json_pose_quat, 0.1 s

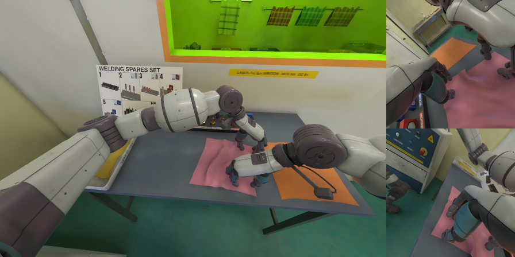R 452 -146 20, 1 1 -100, 11 99 1, 39, tips 20 11 154, 30 70 154, 6 70 154. L 607 -190 20, 1 -1 -100, 20 98 -1, 33, tips 23 -49 151, 30 -102 154, 6 -102 154. Base. Head 5 45. Camera 245 7 485, 71 6 -71, 9 -100 0
{"right": {"position": [0.452, -0.146, 0.020], "rotation": [0.006, 0.054, 0.999, 0.007], "gripper": 0.039, "thumb": [0.020, 0.011, 0.154], "index": [0.030, 0.070, 0.154], "middle": [0.006, 0.070, 0.154]}, "left": {"position": [0.607, -0.190, 0.020], "rotation": [0.006, 0.101, 0.995, -0.005], "gripper": 0.033, "thumb": [0.023, -0.049, 0.151], "index": [0.030, -0.102, 0.154], "middle": [0.006, -0.102, 0.154]}, "base": [0.000, 0.000, 0.000], "head": [0.088, 0.785]}

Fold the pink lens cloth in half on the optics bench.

{"right": {"position": [0.452, -0.146, 0.019], "rotation": [0.006, 0.053, 0.999, 0.009], "gripper": 0.034, "thumb": [0.020, 0.020, 0.154], "index": [0.030, 0.070, 0.155]}, "left": {"position": [0.607, -0.190, 0.018], "rotation": [0.005, 0.101, 0.995, -0.003], "gripper": 0.035, "thumb": [0.024, -0.047, 0.153]}, "head": [0.089, 0.785]}
